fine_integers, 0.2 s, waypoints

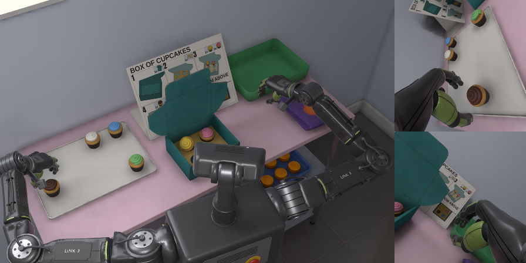R 503 -384 208, 40 13 -91, 87 27 42, 22, tips 15 28 125, 24 65 125, 6 65 126, -10 40 66, -21 39 59. L 532 444 97, 19 17 -97, -56 83 3, 64, tips 15 -7 125, 24 -86 126, 6 -87 125, -10 -41 65, -22 -39 59. Base. Camera -599 313 1422, 63 -24 -74, -37 -93 -1
50341,-38422,20756,16871,22833,5087,2184,1506,2817,12454,2370,6493,12539,604,6508,12556,-998,3974,6595,-2130,3922,5914,53199,44385,9742,-8466,27843,1542,6426,1494,-723,12460,2396,-8617,12556,614,-8679,12500,-991,-4067,6542,-2163,-3903,5907,0,0,0

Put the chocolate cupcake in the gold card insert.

50351,-38435,20749,16872,22831,5094,2233,1507,2823,12454,2368,6538,12461,602,6506,12559,-1004,3983,6594,-2105,3920,5896,53305,43285,6650,-8453,27867,1550,7354,1495,-229,12461,2396,-9112,12556,614,-9074,12500,-993,-4070,6558,-2140,-3904,5907,4,0,0
